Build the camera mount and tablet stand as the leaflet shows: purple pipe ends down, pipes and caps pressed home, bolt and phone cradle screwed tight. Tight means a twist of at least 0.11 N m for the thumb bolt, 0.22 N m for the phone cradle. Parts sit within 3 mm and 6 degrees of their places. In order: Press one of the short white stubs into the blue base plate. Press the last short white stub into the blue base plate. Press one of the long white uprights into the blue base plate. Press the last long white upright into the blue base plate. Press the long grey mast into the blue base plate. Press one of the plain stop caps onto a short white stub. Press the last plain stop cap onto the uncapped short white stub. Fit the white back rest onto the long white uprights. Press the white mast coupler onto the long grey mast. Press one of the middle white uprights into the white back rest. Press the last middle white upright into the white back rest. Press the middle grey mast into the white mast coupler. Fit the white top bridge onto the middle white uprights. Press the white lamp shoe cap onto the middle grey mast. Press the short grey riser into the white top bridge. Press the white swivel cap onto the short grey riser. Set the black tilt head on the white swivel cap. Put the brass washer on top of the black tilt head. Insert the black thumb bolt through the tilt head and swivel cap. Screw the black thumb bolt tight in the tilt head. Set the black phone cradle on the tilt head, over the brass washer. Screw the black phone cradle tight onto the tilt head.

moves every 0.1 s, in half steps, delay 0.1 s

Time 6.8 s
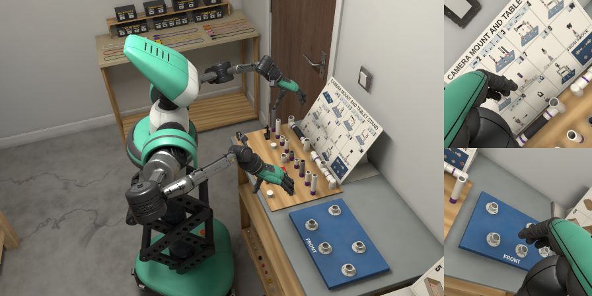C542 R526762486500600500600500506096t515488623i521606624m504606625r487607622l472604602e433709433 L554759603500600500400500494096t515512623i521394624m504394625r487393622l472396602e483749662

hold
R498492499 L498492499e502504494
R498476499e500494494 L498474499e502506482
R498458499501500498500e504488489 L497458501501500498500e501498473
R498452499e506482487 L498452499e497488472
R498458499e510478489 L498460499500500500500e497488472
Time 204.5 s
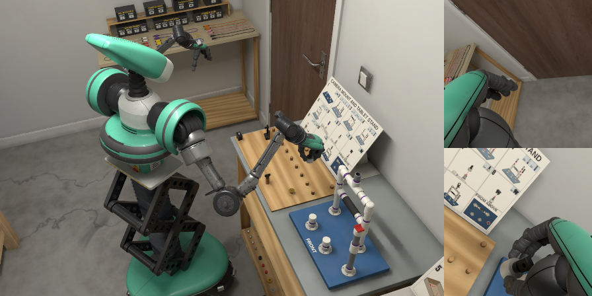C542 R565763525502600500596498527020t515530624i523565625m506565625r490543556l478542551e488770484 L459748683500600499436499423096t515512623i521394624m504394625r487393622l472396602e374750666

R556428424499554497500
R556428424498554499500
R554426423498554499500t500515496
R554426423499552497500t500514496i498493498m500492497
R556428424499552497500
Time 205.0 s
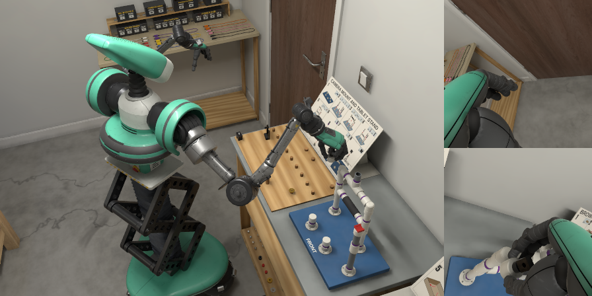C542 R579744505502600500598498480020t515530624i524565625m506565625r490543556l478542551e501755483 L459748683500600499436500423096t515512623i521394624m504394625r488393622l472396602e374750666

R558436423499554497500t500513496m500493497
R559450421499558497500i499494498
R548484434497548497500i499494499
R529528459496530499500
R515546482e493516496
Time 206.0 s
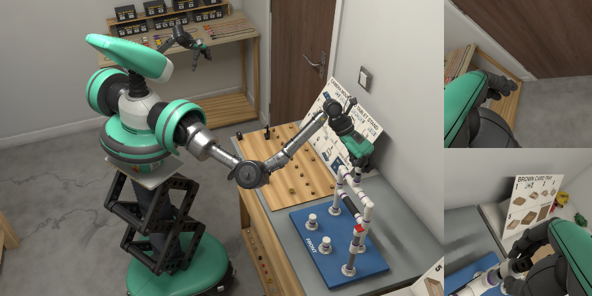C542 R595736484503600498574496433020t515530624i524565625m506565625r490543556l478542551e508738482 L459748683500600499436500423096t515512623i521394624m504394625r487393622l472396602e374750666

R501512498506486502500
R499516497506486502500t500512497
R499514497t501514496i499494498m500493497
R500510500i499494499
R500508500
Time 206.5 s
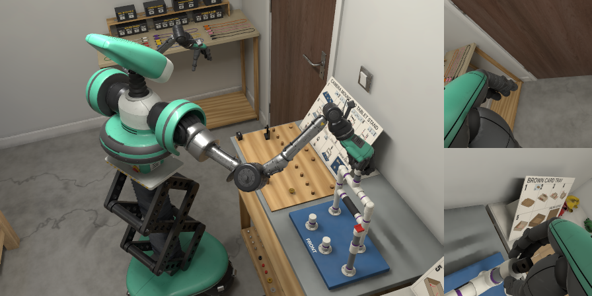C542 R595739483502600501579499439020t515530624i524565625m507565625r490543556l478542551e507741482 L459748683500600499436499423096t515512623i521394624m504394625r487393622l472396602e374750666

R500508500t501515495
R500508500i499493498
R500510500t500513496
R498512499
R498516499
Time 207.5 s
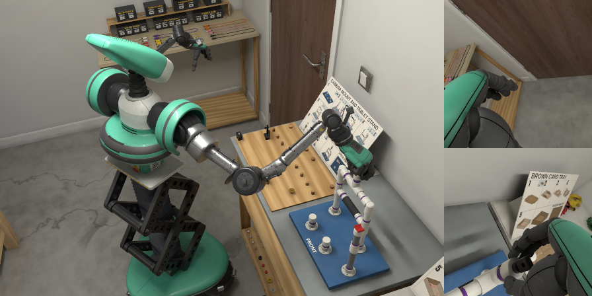C542 R595745484502600501579499439020t515530624i524565625m507565625r490543556l478542551e506745482 L459748683500600499436499423096t515512623i521394624m504394625r487393622l472396602e374750666

Rt500511497i499495499m500494498
Rt500504499i500498499m500498499
Rt500499500i500501500m500501500
Rt500499500i500501500m500501500
Rt500498500i500502500m500502500
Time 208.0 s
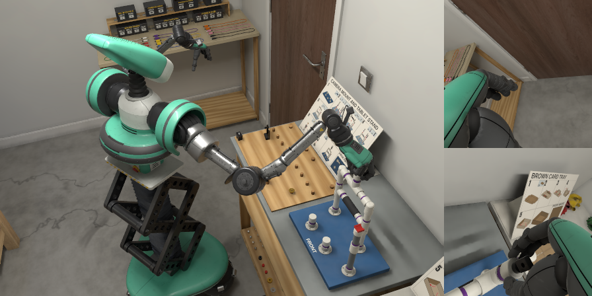C542 R595745484502600501579499439023t515528624i524566625m507566625r490543556l478542551e506745482 L459748683500600499436499423096t515512623i521394624m504394625r487393622l472396602e374750666

Rt500498500i500503500m500502500
Rt500494500i500506500m500506500r500499501l500499501
Rt500492500i500508500m500508500r500499502
Rr500498506l501498505
Rr500499504l501499503
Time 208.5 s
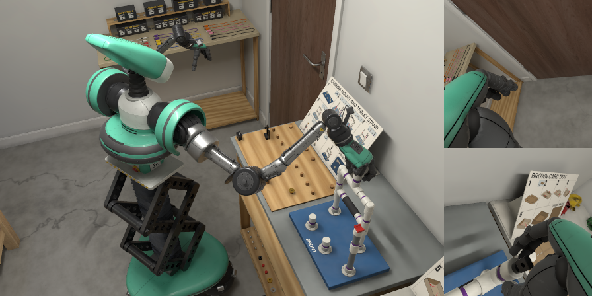C542 R595745484502600501579499439039t515520624i524575625m507575625r490542558l478541553e506745482 L459748683500600499436499423096t515512623i521394624m504394625r488393622l472396602e374750666

Rr500498506l501499506
Rt500499500r500499505
R500498500l500499504
R502490505499500502500r500500502
R504484512499500504500r500500501
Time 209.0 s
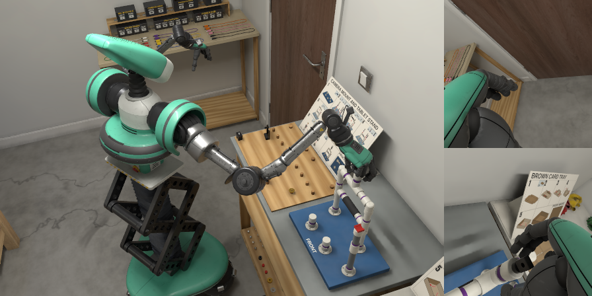C542 R595744484501600500579499439042t515519624i524576625m507575625r490540565l478539559e506744482 L459748683500600499436499423096t515512623i521394624m504394625r488393622l472396602e374750666

R510486527
R512494538
R510502531
R504510518
R500518506
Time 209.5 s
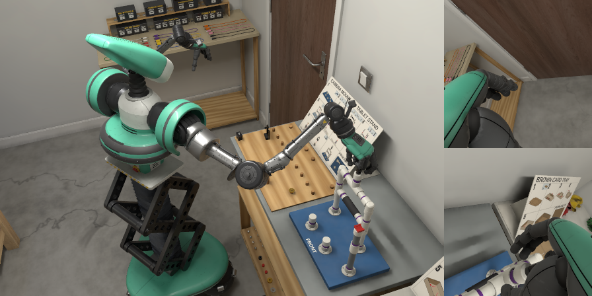C542 R597743490500600500579500439042t515519624i524576625m507575625r490540566l478539559e508740483 L459748684500600499436499423096t515512623i521394624m504394625r487393622l472396602e374750666

R498522499
R499526497
R501532498r500500501
R503532499
Rr500500502
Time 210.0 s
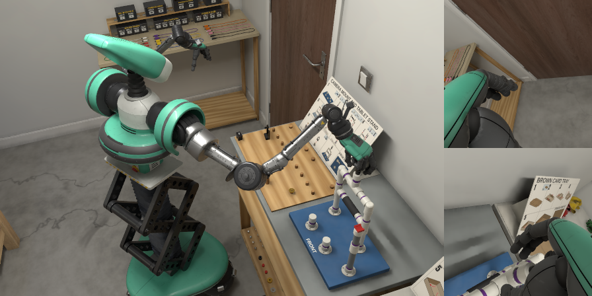C542 R597745491502600498579497439042t515519624i524576625m507575625r490540565l478539559e508742483 L458748684500600499436500423096t515512623i521394624m504394625r487393622l472396602e374750666

hold
hold
R503530499505500504500
R503530497r500499502e500528513
Rr500499503e505542527
R503530497e507546534
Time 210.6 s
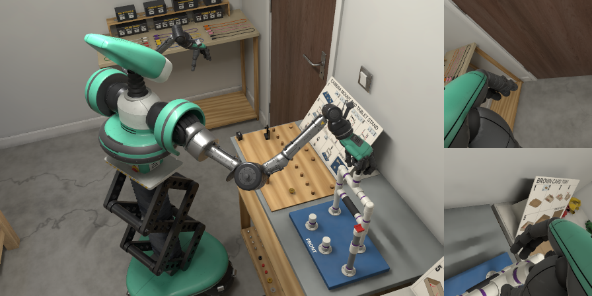C542 R597745491502600498580497440042t515519624i524576625m507575625r490540565l478539559e509744485 L458748684500600499436500423096t515512623i521394624m504394625r487393622l472396602e374750666

Re509544537
Re509544541
Re510544546
R503530497e509540548
Re510538552
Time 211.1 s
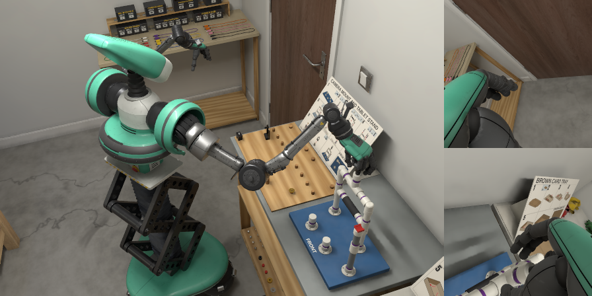C542 R597745491502600497580497440042t515519624i524576625m507575625r490539565l478539559e511750493 L458748684500600499436500423096t515512623i521394624m504394625r488393622l472396602e374750666

Re510534556
Rr499501503e510532558
R505532498e509528560
R505532498505502504500e508524562
Re509518565
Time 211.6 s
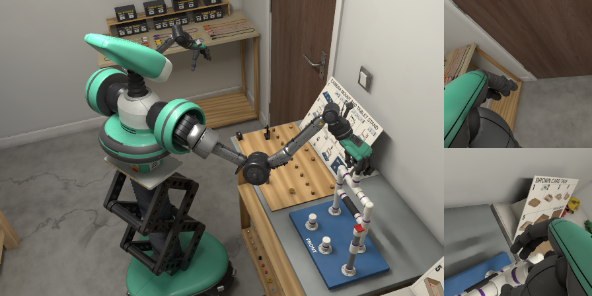C542 R597745490502600497580497440042t515519624i524576625m507575625r489539565l478539559e515755505 L458748684500600499436500423096t515512623i521394624m504394625r487393622l472396602e374750666

Rr500501504e509514565
R504532499e508510564
Rr501502504e507506566
Re506500568
R505522498r500501502e508492556
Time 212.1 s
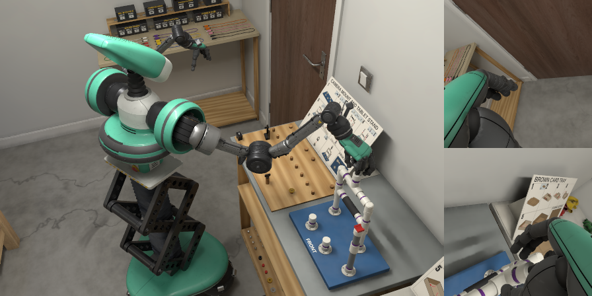C542 R596744491502600497579497439042t515519624i524576625m507575625r490540565l478539559e518756520 L458748684500600499436500423096t515512623i521394624m504394625r487393622l472396602e374750666

R504492499t501507500i499496500m499497500r500500501e511478529
R504454501t502518497i499491499m499491498r500500498l501501498
R496414507503498499500t503529492i498485497m499485496e520444503
R477412524499494496500t499496501i500501501m500500501r500500501l500500501e514456513
R455452556499488497500i501506501r500500502l500500501e499498540
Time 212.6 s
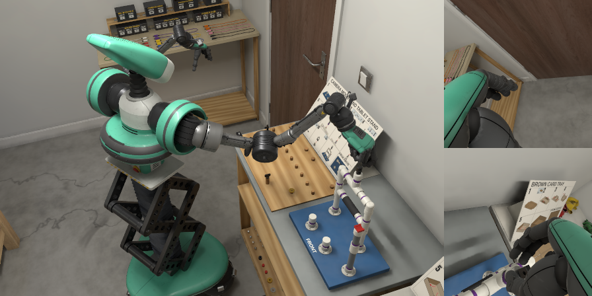C542 R596731492501600498581498441010t517539620i523565624m506565623r490540564l479540558e522746528 L459748683500600499436500423096t515512623i521394624m504394625r487393622l472396602e374750666

R443498580500484500500t498482504l500500501e485532575
R442534588500482500500e471544602
R443548586499482502500e458542615
R442552584501484503500e447534617
R439552585501484504500e440532606
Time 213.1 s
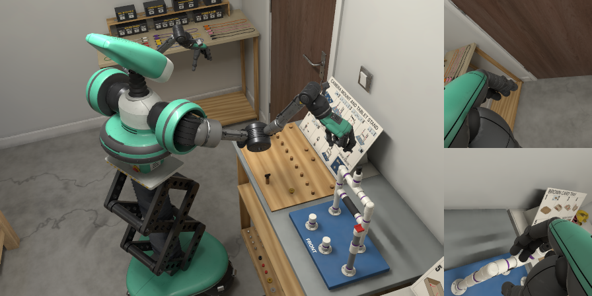C542 R581737514503600498588496454036t515522624i524572625m506572626r490540566l479539559e514755552 L459748683500600499436499423096t515512623i521394624m504394625r487393622l472396602e374750666

R437550584499482504500e436540582
R439550585499482504500
R442552584499482502500
R442552584501482503500
R441550585501482503500e427560511
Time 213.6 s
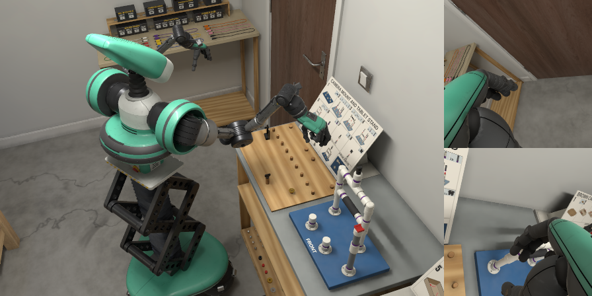C542 R565750535503600499595497468036t515522624i524572625m506572626r490541566l479539559e496767568 L459748683500600499436499423096t515512623i521394624m504394625r487393622l472396602e374750666

R441548585501482503500e433572479
R442550584499482502500e439574456
R442550584501482503500e442568448
R441550585501482503500e443558451
R441550585501482503500e441546456
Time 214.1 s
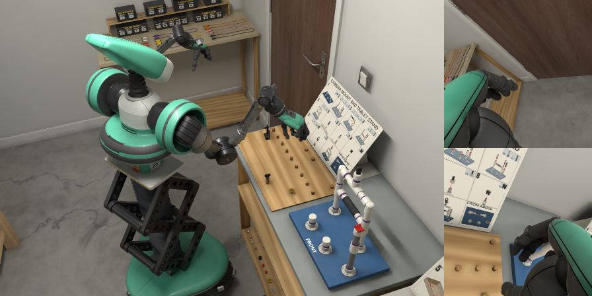C542 R551761555502600499598497482036t515522624i524572625m506572626r490541566l479539559e482782561 L459748683500600499436499423096t515512623i521394624m504394625r488393622l472396602e374750666

R441550585501482503500e444540460
R441550585501482503500e452534454
R441550585501482503500e466530446
R441550585501482503500e471522450
R441550585501482503500e471518461
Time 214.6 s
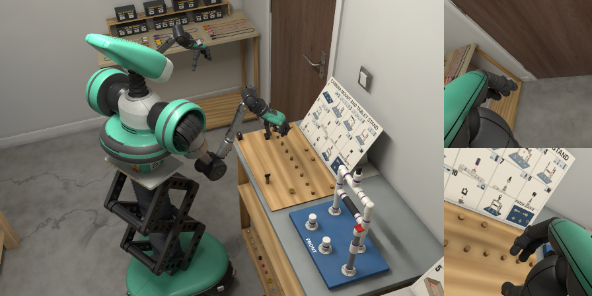C542 R535775579502600498600498499036t515522624i524572625m506572626r490541566l479539559e468793547 L459748683500600499436499423096t515512623i521394624m504394625r488393622l472396602e374750666

R441552585503482503500e476514466
R440552587503482503500e473510480
R441550585501482503500e467508493
R440548587502482501500e484504490
R441550585502482501500e493504489
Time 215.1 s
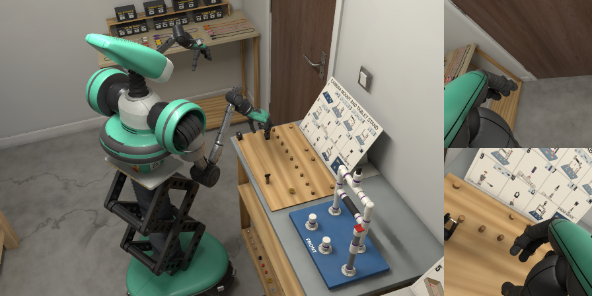C542 R519787601501600499599499514036t515522624i524572625m506572626r490541566l479539559e462795542 L459748683500600499436499423096t515512623i521394624m504394625r487393622l472396602e374750666

R442550584502482501500e487502500
R442550584501482503500e480500510
R441550585501482503500e499498508
R446550577502484501500e509498505
R461552558502486501500e515498499
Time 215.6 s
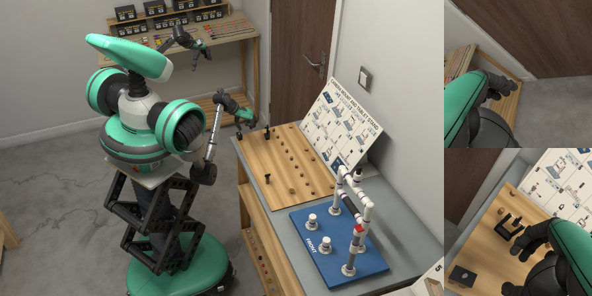C542 R505799621501600499596500528036t515522624i524572625m506572626r490541566l479539559e461795543 L459748683500600499436500423096t515512623i521394624m504394625r487393622l472396602e374750666

R474542538e521498495
R488522517502496501500e517498493
hold
R500500500
hold
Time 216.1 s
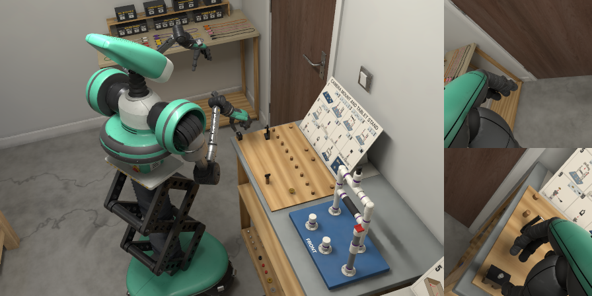C542 R500806627501600500594499533036t515522624i524572625m506572626r490541566l479539559e464795543 L459748683500600499436500423096t515512623i521394624m504394625r487393622l472396602e374750666

R498508499
R494528500e514502484
R489546501500498500500e526500475
R494550500e531498472
R498542499e526496479
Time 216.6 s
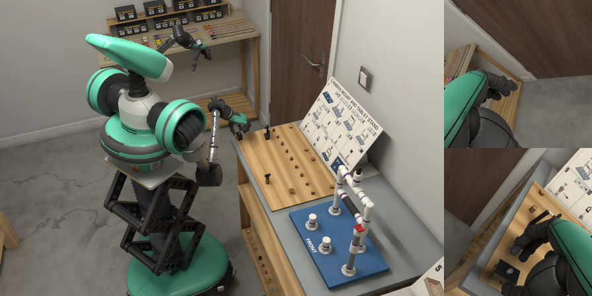C542 R499812628501600500594499534036t515522624i524572625m506572626r490541566l479539559e467795540 L459748684500600499436499423096t515512623i521394624m504394625r487393622l472396602e374750666

R500522500e516498491
R500506500
hold
hold
Rt500504500i500496500m500495499
Rt500510500i500491500m500489499
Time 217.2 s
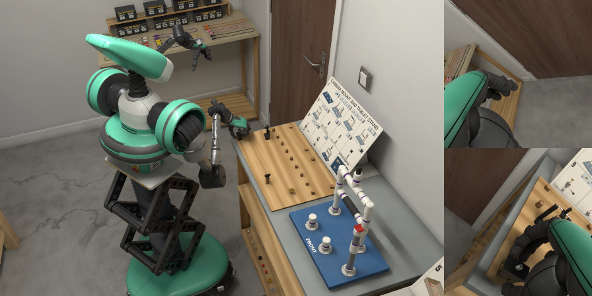C542 R499817627500600500594499534036t515522624i524572625m506572626r490541566l479539559e470794537 L459748684500600499436499423096t515512623i521394624m504394625r488393622l472396602e374750666

Rt500511500i500489500m500489500
Rt501505499i499498499m500498499r500500499
Rt502517494i499493497m500493496r500500497l500500498
Rt504530487i498487495m499486493
R500488500t504533485i498483494m499483492r500500497l501500497e509496503
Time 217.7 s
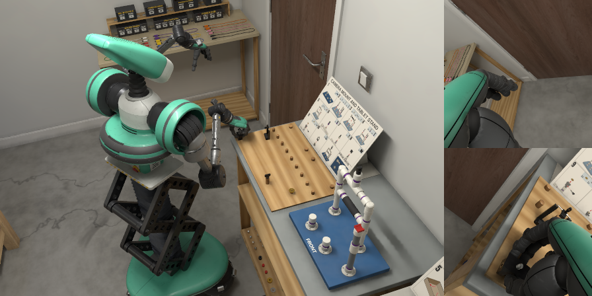C542 R499817627500600500594500534017t516532623i524564624m506563624r490541564l479540558e470794537 L459748683500600499436499423096t515512623i521394624m504394625r487393622l472396602e374750666

R501458498i497482494m499483492r500500497e533488509
R510432484t503532485m500483492r500500497l501501498e540486507
R527424459r500500497l500500498e526492492
R544430435r500500497l500500498e516498472
R553438419500502500500
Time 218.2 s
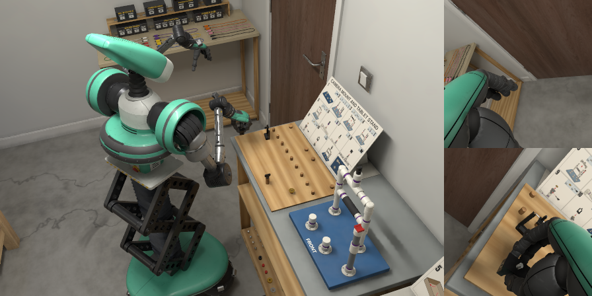C542 R504802620500600501594499534015t516533623i522563625m506562624r490540560l479540554e477793535 L459748684500600499436499423096t515512623i521394624m504394625r487393622l472396602e374750666

R557446414r500501497l500501498
R557448414
R557448414
R555448413498502499500t502532485r499501499l500501499
R556448416e532480450
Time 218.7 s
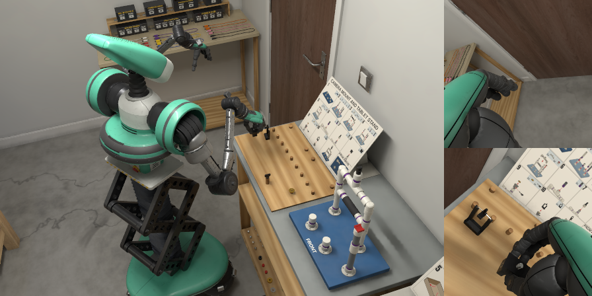C542 R517790600500600501594500533015t516533623i522563625m506562624r490541557l479541552e481791524 L459748683500600499436499423096t515512623i521394624m504394625r487393622l472396602e374750666

R556448416498502499500e532478450
R557448414m499484493r500501499
R555448413
R555448415498502499500t503531486i499484494l500500499
R556448416
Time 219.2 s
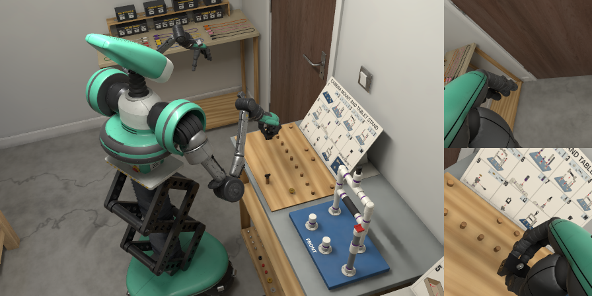C542 R534775576500600501595499531015t515533623i523563625m506562624r490543556l478542551e487786512 L459748683500600499436499423096t515512623i521394624m504394625r487393622l472396602e374750666

R556448416
R557448414t503530487i498485495e527470459
R557450414499502497500e534452431
R557448414t502529488e532442418
R555448415t502528488i498486495m499484493e525438422
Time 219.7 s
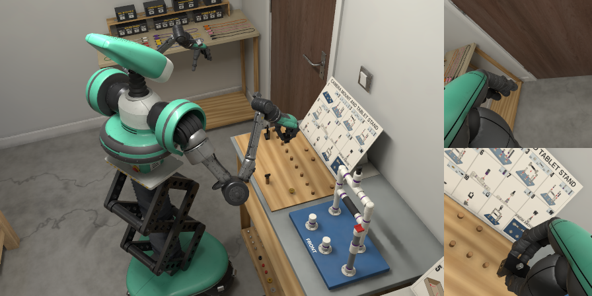C542 R547763556501600500595499531015t514533623i524563625m506562625r490543556l478542551e493780504 L459748684500600499436499423096t515512623i521394624m504394625r487393622l472396602e374750666

R555446415500502500500m499485493e517434427
R555448415t503528488i498487495e511434432
R556446416499502497500e508436439
R556448416t503527489i498488496e510448459
R556446416501502498500e515458480
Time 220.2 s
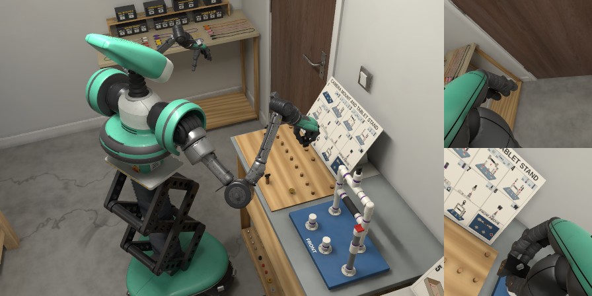C542 R562750534501600500596499529015t514532623i524562625m505562625r490543556l478542551e497764485 L459748683500600499436499423096t515512623i521394624m504394625r487393622l472396602e374750666

R556448416
R556448416
R557448414498502499500
R557448414
R556448416499502497500m500486493
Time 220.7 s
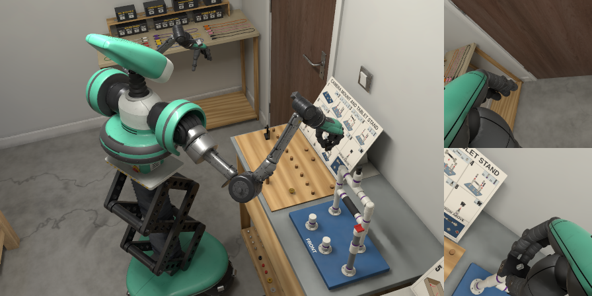C542 R577736512501600501596499528015t514532623i524562625m505562625r490543556l478542551e502753482 L459748683500600499436500423096t515512623i521394624m504394625r487393622l472396602e374750666

R556450416
R557450414499502497500
R557454414
R553470421
R540504440
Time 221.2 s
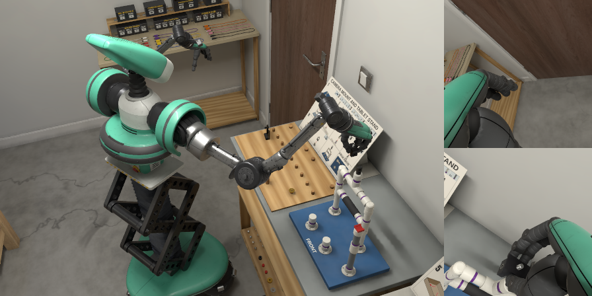C542 R593723489502600501596498528015t514532623i524562625m505562625r490543556l478542551e509733482 L459748683500600499436500423096t515512623i521394624m504394625r487393622l472396602e374750666

R524526462498504499500
R510524482
hold
hold
hold
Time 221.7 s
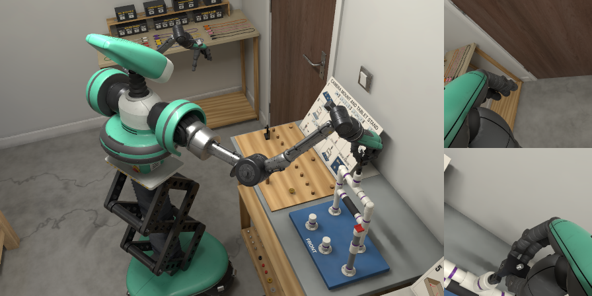C542 R596727484502600501596498526015t514532623i524562625m505562625r490543556l478542551e509733482 L459748683500600499436499423096t515512623i521394624m504394625r487393622l472396602e374750666

R496508499500498500500t504527489i498487495
R494516498502496501500
R496516499
R497512501501498503500
R497508501
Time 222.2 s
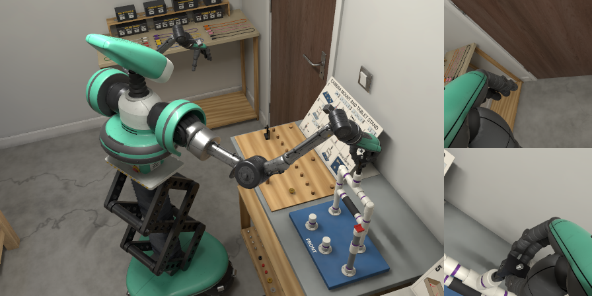C542 R595730484501600502596498528015t514532623i524562625m505562624r490543556l478542551e509735482 L459748683500600499436499423096t515512623i521394624m504394625r487393622l472396602e374750666

R500508500
R500508500
R500508500
R498508499
R500508500
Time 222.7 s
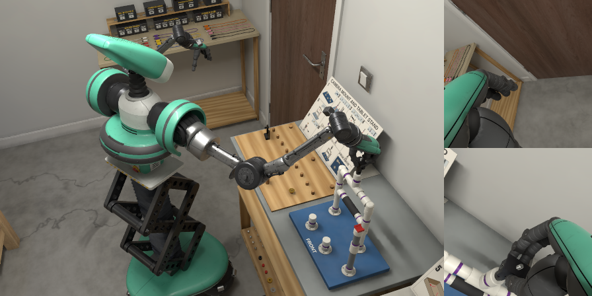C542 R595732484501600502596499528015t514532623i524562625m505562624r490543556l478542551e509737482 L459748683500600499436499423096t515512623i521394624m504394625r487393622l472396602e374750666

hold
hold
hold
R498504499
R498510499
R500512500e493508496
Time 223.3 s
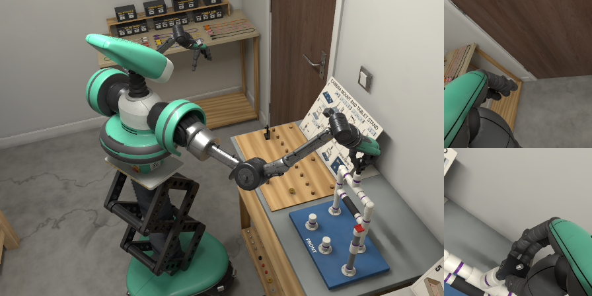C542 R595733484501600502596499528015t514532623i524562625m505562624r490543556l478542551e508738482 L459748683500600499436499423096t515512623i521394624m504394625r487393622l472396602e374750666

R500512500e494504494
hold
hold
Rt505528488i497487495m500485493
hold
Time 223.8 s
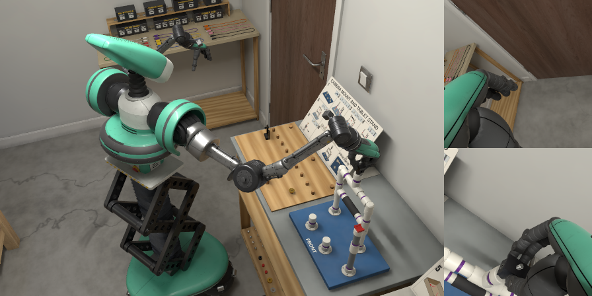C542 R595736484501600502596499528015t514532623i524562625m505562624r490543556l478542551e507739482 L459748683500600499436499423096t515512623i521394624m504394625r488393622l472396602e374750666

Rt503522492i498490496m500489495
Rt500507498i500496499m500496499
Rt499499500i501500500m500501500
Rt500499500i501501500m500501500
Rt500499500i501502500m500502500
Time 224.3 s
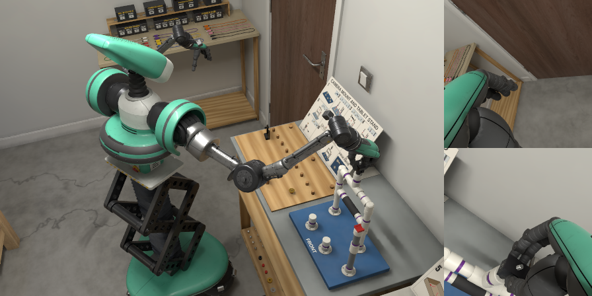C542 R595736484501600502596499528018t514530624i524563625m506563625r490543556l478542551e507739482 L459748683500600499436499423096t515512623i521394624m504394625r487393622l472396602e374750666

Rt500499500i500502500m500502500
Rt500494500i500506500m500506500r500499502l500499501
Rt500491500i500508500m500508500r500497503
Rt501493500i500505500m500506500r500498506l500499504
Rr500499504l501499503
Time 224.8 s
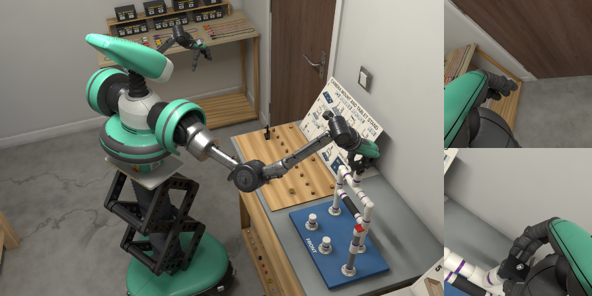C542 R595736484500600502596499528033t514523624i524571625m506571625r490540558l478541552e507739482 L459748683500600499436499423096t515512623i521394624m504394625r487393622l472396602e374750666

R500496500i500500501r500500503l501499506
R500478500t500500501m501500501r500500502
R500458500r500500502l501499504
R499450502r500500502l500500502
R497456501r500500502
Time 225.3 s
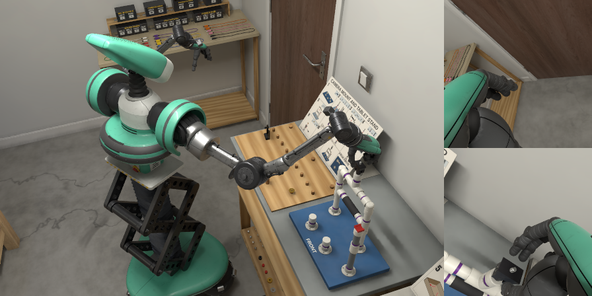C542 R595729484501600502596499528036t515521625i524572626m507572626r490540564l479539559e509734482 L459748683500600499436499423096t515512623i521394624m504394625r487393622l472396602e374750666

R498474499r500500502l500500501
Rr500500502
hold
hold
R500498500
Ri500501500
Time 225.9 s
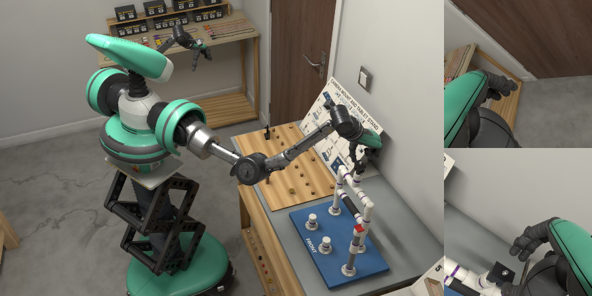C542 R595726483501600502596499528036t515521625i524572626m507572626r490540566l478539560e509731482 L459748683500600499436499423096t515512623i521394624m504394625r487393622l472396602e374750666

Rt500496501i499506501m499496498
Rt500486502i497516502m498483486
R500500500t500475500i494524500m499473468
Rt500473497i493525497m501478458
Rt500480496i494518496m501490465
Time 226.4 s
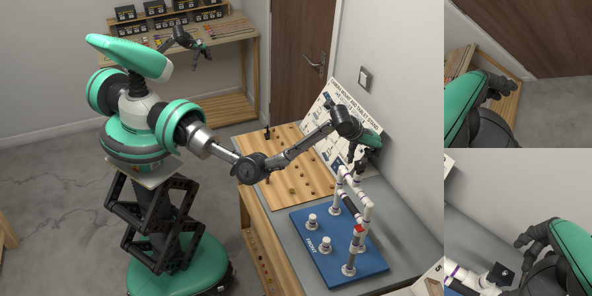C542 R595726484501600502596499528053t515503626i520592627m505548602r490540566l478539560e509731482 L459748683500600499436499423096t515512623i521394624m504394625r487393622l472396602e374750666

Rm501497485
Rm500499494
Rm500500497
hold
hold
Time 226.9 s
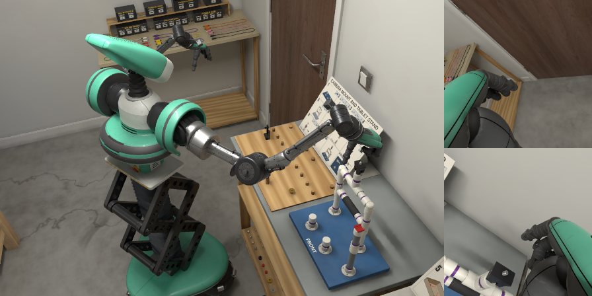C542 R595726484501600502596499528072t515488623i515606624m506543575r490540566l478539560e509731482 L459748683500600499436499423096t515512623i521394624m504394625r487393622l472396602e374750666

R482512521500496500500t500510502i500497501
R461526546500490500500t500515502i500491502
R444538563500486500500t501516498i500489502
R437542572500486500500t500513492i500488500
R435544577499484502500t501512485i500489494
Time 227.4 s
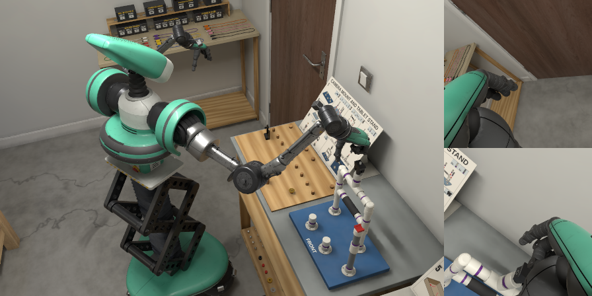C542 R585733495501600501593498536047t515506621i515594626m506543574r490540566l478539560e506745482 L459748683500600499436499423096t515512623i521394624m504394625r487393622l472396602e374750666

R435544579499482502500t501510486i500489489e472562503
R433546578499482502500t501510490i501489483e468556500
R433546578501484503500i501490488e463546491
R435546579501484503500t500504498i500497498e458534481
R435546579501482503500t501508498i500497503m500500499r500500499l501500499e457526479
